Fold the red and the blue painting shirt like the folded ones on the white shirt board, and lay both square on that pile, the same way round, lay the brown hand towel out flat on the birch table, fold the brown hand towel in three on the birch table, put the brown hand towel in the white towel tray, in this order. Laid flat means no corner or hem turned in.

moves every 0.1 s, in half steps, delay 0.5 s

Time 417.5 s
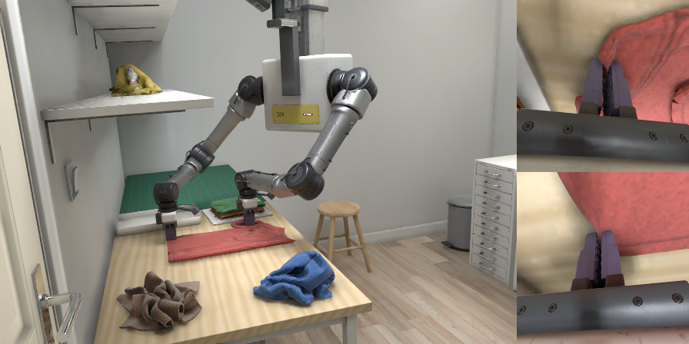C512 R409643624500600500523500403003e431582702 L482643652500600500523500403006e533586590

hold
hold
R504502498502500500500 L504498496502500500500
R504496498504500500500 L505490494506500501500
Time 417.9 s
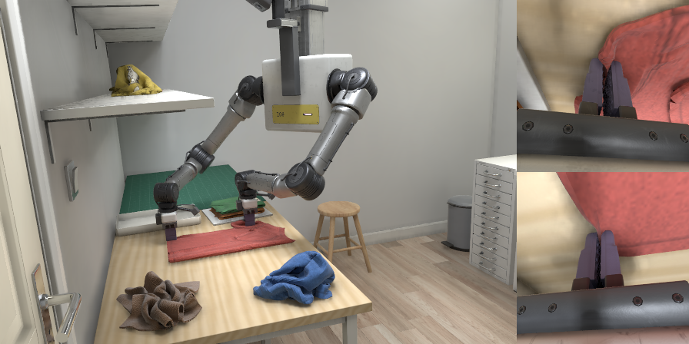C512 R410643624500600500523500403002e431583701 L482643652500600500523500403006e534586589

R504488496508500501500 L503480492508500501495
R503482494510500503500 L501472492510500503500
R501478492510500503500 L501468490512500503500
R503478490510500503500 L505468486514498503500
R506480484512500503500 L506470480514498503500
R506482482512500503500 L507474475514500503500
R504484480512500503500 L509476473514500503500
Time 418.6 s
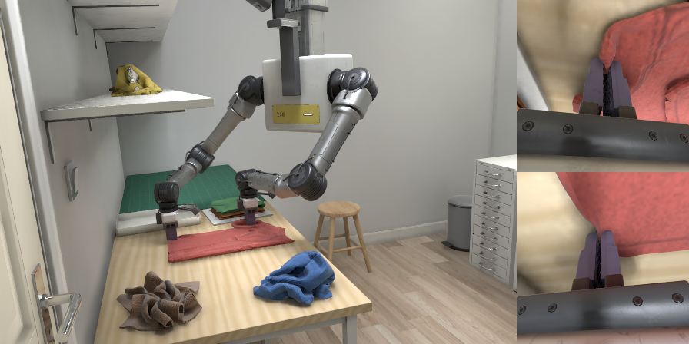C512 R410642623499600503523503403002e431582700 L483641651499600504523504403005e535585586

R506486480512500501500 L509480471512500503500
R506488478512500503500 L509484469512500503500
R506490477512500503500 L509488467514500503500
R506494477510500503500 L511492467514500503500
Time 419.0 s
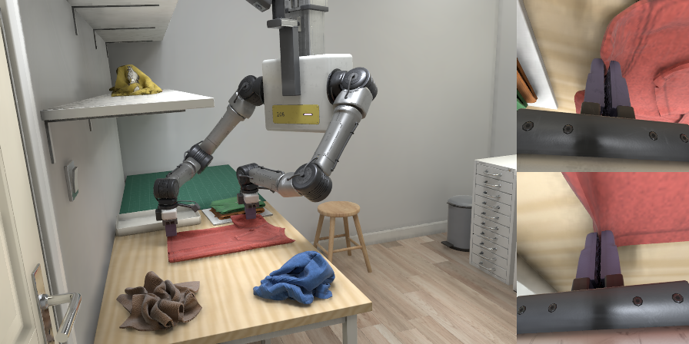C512 R411637621497599511523511403002e429582695 L484634648497599513524514404004e539585580

R508498477510500503500 L509496467512500505500e534490465
R508500477512500503500 L509500467512500503500
R507500475512500503500 L511504465514500503500
R506504477512500503500 L509506465514500503500
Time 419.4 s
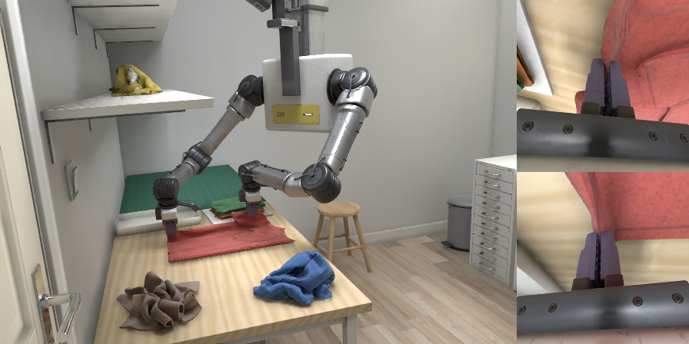C512 R412634617495598520523520405002e429581688 L485629641494597523523523406004e545584572

R506506477510500503500 L509510467514500503500
R506508478512500503500 L509516469514500503500
R504510480512500503500 L509520471514500505500
R506514482512498503500 L508524475514500505500
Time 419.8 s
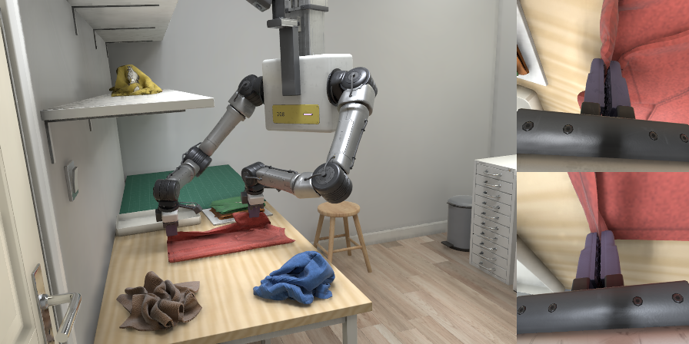C512 R414633611493596527522528407002e430581679 L488628634491594532522533408004e553582565

R505516486512498505500 L508528481514500503500
R503518490512500505500 L503528486514500503500
R501518492512500503500 L503526488514500503500
R501512494508500503500 L503522494510500503500
